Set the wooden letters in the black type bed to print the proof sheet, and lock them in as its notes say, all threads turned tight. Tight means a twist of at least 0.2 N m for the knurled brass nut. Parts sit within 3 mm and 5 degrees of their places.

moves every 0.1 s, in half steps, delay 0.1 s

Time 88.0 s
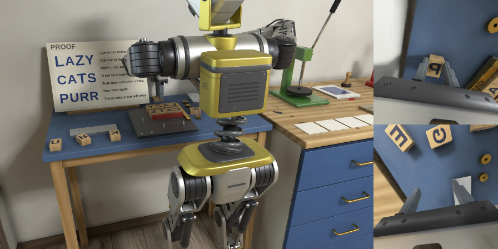C523 R538605592500600500403500477074e602533564 L469617600500600500543500410033e452560530

L500494500
L500482500
L501464499500506500490e486478499
L502446493500518500500
L506442483500544500500
L511456471500576500500
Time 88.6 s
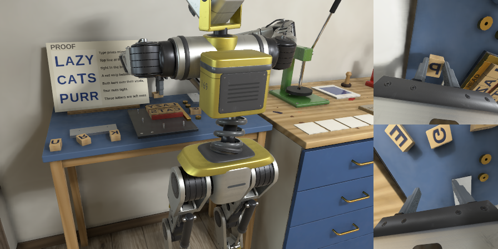C523 R538605592500600500403500477074e602533564 L469608599500600500534500406033e447555530

L516476458499598499500
L519490450499608499500
L522498447500612500500e461504481
L522502444499612501500e464500481
L521502446499612501500e470504482
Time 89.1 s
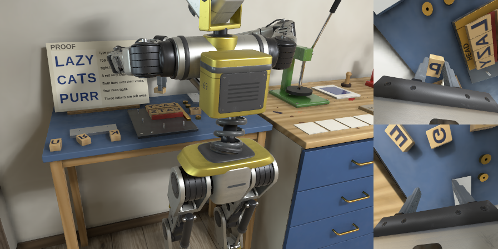C523 R538605592500600500403500477074e602532564 L474604587500600501444501417033e436556525

L521504446497612500500e474506483
L522502447499612499500e475500485
L524502446500612500500e477498486
L524500446500612500500e481498488
L521502446499612501500e484500488
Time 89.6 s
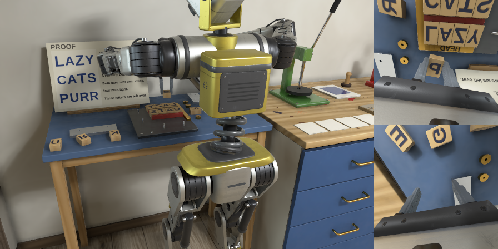C523 R538605592500600500403500477074e602533564 L480604573500600501400500507033e429557520

L521502446497614500500e485496489
L522504444497614500500e486496491
L524502446500612500500e488496492
L522502447500612500500e488496492
L521502446500612500500e492496494
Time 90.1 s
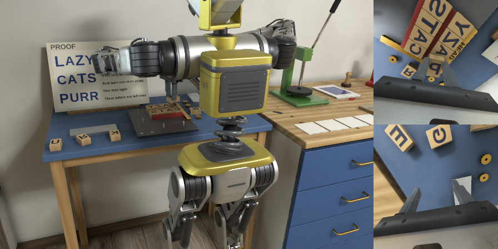C523 R538605592500600500403500477074e602533564 L486605558500600500456500590033e426556518

L521502446499612499500e492496494
L522502444499614499500e493496495
L524502446500614500500e497494500
L521502449500612500500
L519500453500610500500
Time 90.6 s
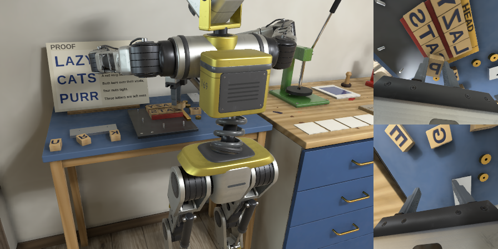C523 R538605592500600500403500477074e602533564 L492606543500600500556500583033e425554517

L516500461500596500500
L511502474500570500500
L506500486500542500500
L503500494
hold
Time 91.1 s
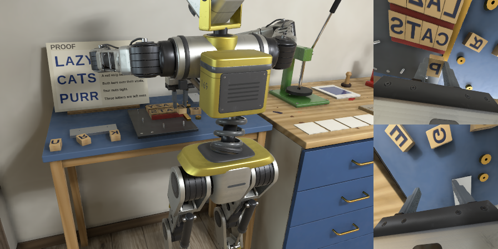C523 R538605592500600500403500477074e602533564 L495606536500600500595500531033e425554518

hold
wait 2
L500502500
L500508500
L500518500
L500530500
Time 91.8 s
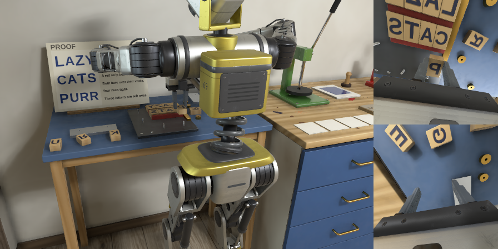C523 R538605592500600500403500477074e602533564 L495607536500600500595500531033e425555518

L500536500
L500530503
L501520504
hold
L503502503
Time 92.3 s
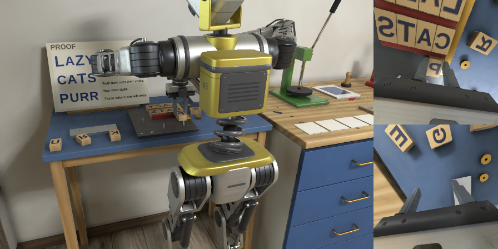C523 R538605592500600500403500477074e602533564 L495614536500600500595500531033e426558517

hold
L501500501500500500500
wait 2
L501500501500500500510
L501500501500500500507
hold
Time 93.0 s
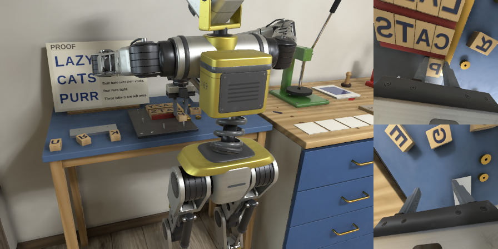C523 R538605592500600500403500477074e602533564 L496614536500600500595500531043e426558518

L499498499
L499488499
L497478500
L486466499500494500500
L469462499500486500500
